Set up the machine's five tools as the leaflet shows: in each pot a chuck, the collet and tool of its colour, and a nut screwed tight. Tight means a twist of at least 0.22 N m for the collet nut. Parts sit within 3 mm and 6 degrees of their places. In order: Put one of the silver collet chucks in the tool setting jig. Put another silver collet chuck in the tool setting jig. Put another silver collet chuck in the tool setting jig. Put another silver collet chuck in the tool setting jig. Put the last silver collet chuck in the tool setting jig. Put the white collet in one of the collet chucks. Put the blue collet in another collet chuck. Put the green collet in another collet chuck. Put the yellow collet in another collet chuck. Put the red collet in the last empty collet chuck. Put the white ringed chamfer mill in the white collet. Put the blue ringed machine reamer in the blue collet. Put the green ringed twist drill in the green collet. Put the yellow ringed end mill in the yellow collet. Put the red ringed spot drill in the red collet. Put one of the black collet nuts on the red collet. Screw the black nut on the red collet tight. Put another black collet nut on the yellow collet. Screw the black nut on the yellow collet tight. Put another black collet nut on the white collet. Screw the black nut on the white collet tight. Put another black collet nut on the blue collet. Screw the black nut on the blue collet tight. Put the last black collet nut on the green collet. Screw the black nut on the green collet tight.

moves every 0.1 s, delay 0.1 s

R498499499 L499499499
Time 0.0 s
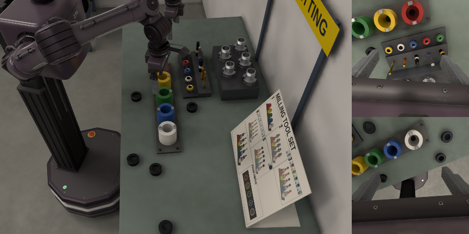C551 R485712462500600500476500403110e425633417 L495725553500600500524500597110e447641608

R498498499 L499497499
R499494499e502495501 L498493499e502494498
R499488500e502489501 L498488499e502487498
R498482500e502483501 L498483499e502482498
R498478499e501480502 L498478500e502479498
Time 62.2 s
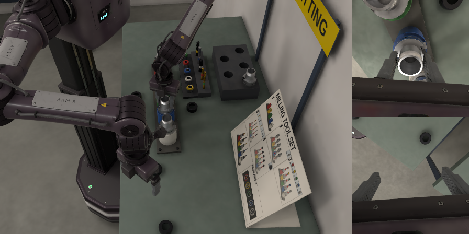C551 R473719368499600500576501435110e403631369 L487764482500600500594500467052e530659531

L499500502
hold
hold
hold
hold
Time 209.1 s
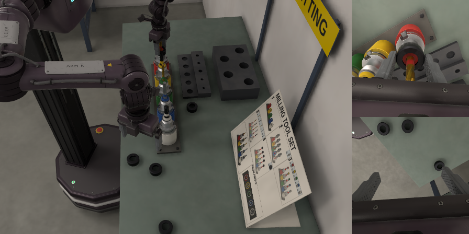C551 R471719402499600500590501456110e403630385 L480756557500600500556500583049e462654622

L499499501500552500500
L499499501500552500500
L499499501500552500500
L499499501500552500500e506494497
L499499501500552500500
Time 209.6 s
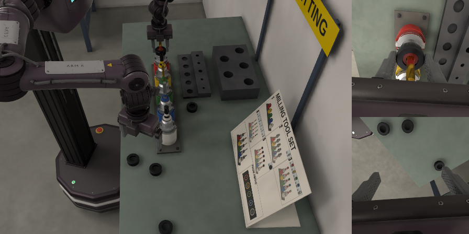C551 R471719402499600500590501456110e403630385 L480757557500600500599500488049e464651621

L499499501500552500500
L499499501500552500500
L499499501500552500500
L499499501500552499500e506494495
L499499501500552499500
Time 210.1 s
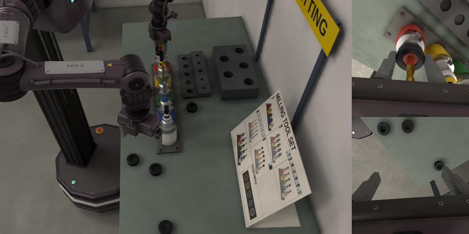C551 R471719402499600500590501456110e403630385 L480757557500600500553500415049e466650620

L499499501500553500500
L499499501500552500500
L499499501500552500500
L499499501500552500500
L499499501500552500500e506493496
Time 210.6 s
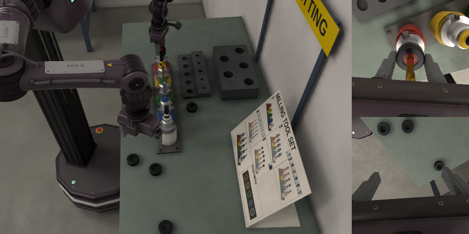C551 R471719402499600500590501456110e403630385 L480757557500600500448500414049e468647619

L499499501500552500500
L499499501500552500500
L499499501500552500500
L499499501500552500500e507493493
L499499501500552500500
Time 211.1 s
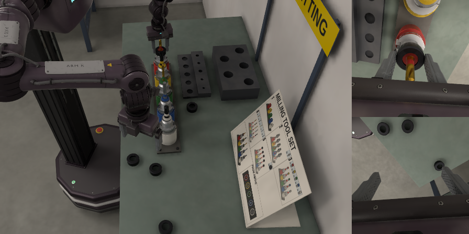C551 R471719402499600500590501456110e403630385 L480757557500600500400500496049e470643617

L499499501500552500510
L499498501500552499500
L499498501500545499500
L499498501500508500500
L499499501500468500500
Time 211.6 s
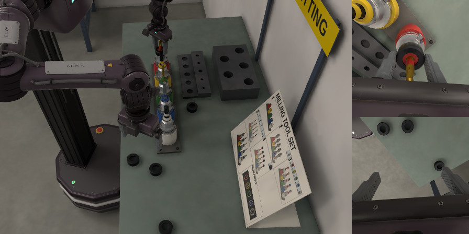C551 R472719402499600500590501456110e403630385 L480757557500600500432500574058e472641616

L499500501500451500500e499505500
L499500501500448500500
L500499500500448500500
L499500501500448500500
L499500501500448500500
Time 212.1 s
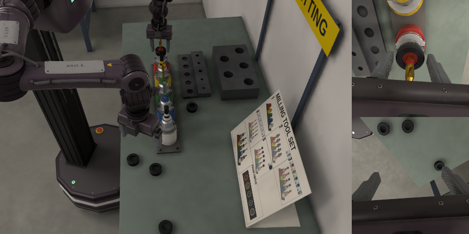C551 R471719402499600500590501456110e403630385 L480756557500600500400500490059e469644618

L499500501500448500500
L499499501500448499500e499503500
L499499500500448499500
L500499500500448500500
L499500501500448500500
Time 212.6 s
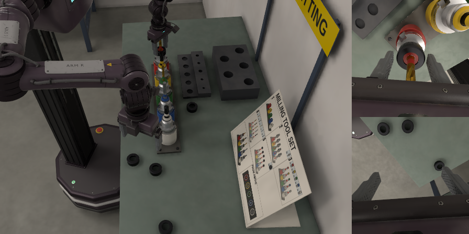C551 R471719402499600500590501456110e403630385 L480756557501600500454500411059e468647619

L499500501500448500500
L499500500500448500500
L499499500500448500500e499504500
L499499500500449500500
L499500501500449499500
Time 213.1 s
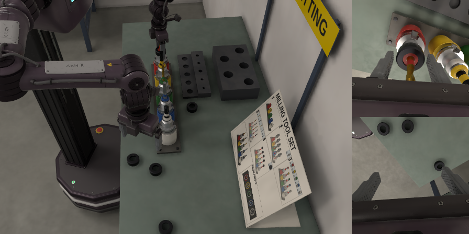C551 R471719402499600500590501456110e403630385 L480756557500600500549500413059e466650620

L499500501500448499500e499503500
L498499500499448500500
L499499500499448500500
L499500501500448500500
L499500501500448500500
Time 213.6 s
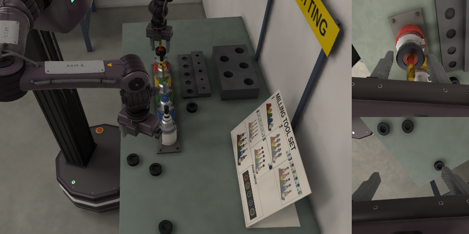C551 R471719402499600500590501456110e403630385 L480756557500600500600500494059e464652621

L499500500500448500500e500503499
L500500500500448500500
L500499500500448500500
L499499501500448500500
L498500501500448500500
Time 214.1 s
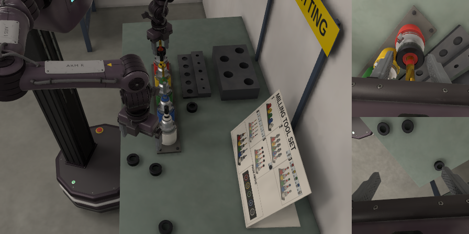C551 R471719402499600500590501456110e403630385 L480756557500600500559500580059e462654621

L499500501499448500479e499502500
L499499501499449500500
L499499500500452500500
L499500500500470500500
L499500501500490500500
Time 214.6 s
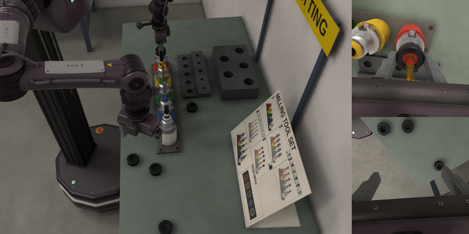C551 R471719402499600500590501456110e403630385 L480756557500600500477500597049e461656622

hold
L499500501500500500500
hold
hold
L499500501500522500500
L499500501500544500500
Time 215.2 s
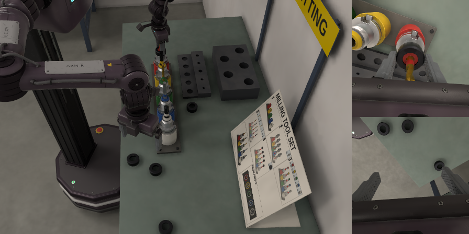C551 R471719402499600500590501456110e403630385 L480756557500600500472500596049e461656622

L499500501500552500500e506495497
L499500501500552500500
L499500501500552500500
L499500501500552500500
L499500501500552500500
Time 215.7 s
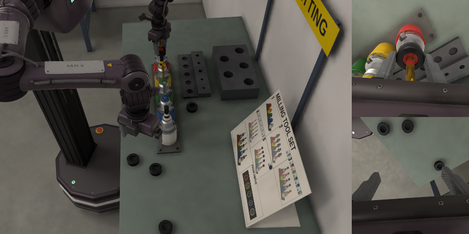C551 R471719402499600500590501456110e403630385 L480756557500600500572500570049e463654622

L499500501500552500500e505495498
L499500501500552500500
L499500501500552500500
L499500501500552500500
L499500501500552500500
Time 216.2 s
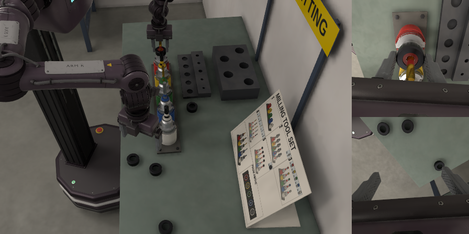C551 R471719402499600500590501456110e403630385 L480756557500600500598500478049e464652621

L499500501500552500500e506494496
L499499501500552500500
L499499501500552500500
L499499501500552500500
L499499501500552500500
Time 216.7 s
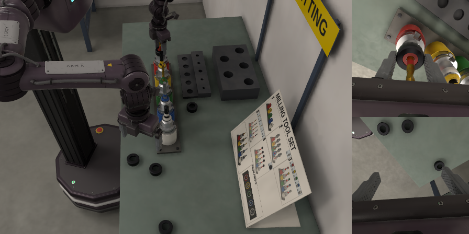C551 R471719402499600500590501456110e403630385 L480757557500600500535500406049e466649620

L499499501500552499500e506494496
L499499501500552499500
L499499501500552500500
L499499501501552500500
L499499501501552500500
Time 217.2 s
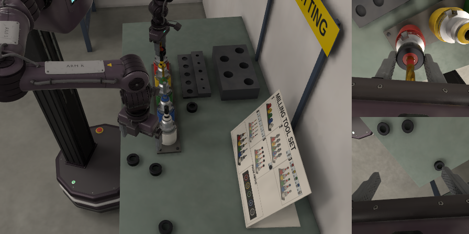C551 R471719402499600500590501456110e403630385 L480757557500600500440500420049e468647619

L499499501500552500500e506493495
L499499501500552500500
L499499501500552500500
L499499501500552500500
L499499501500552500500
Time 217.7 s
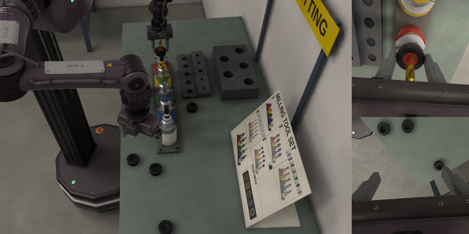C551 R471719402499600500590501456110e403630385 L480757557500600500400500506049e470644617

L499499501500552500510e507492494
L499499501500552500500
L499499501501545500500
L499499501500509499500
L499499501500470500500
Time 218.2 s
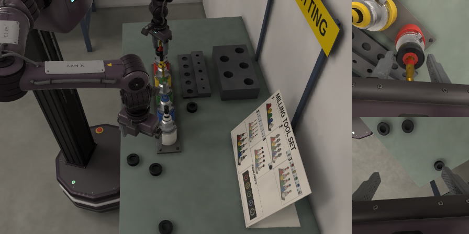C551 R471719402499600500590501456110e403630385 L480756557501600500429500570059e472641616

L499500501500452500500
L500500501500449500500
L499500501500449500500e498504502
L499499500500449499500
L500499500500449499500
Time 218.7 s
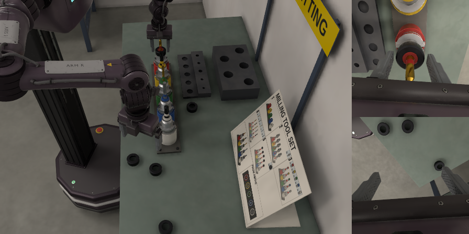C551 R471719402499600500590501456110e403630385 L480757557500600500400500493059e470644617

L499500501499449500500
L499500501499450500500
L499499501500450500500e499504500
L499499501500450500500
L499500500500449500500
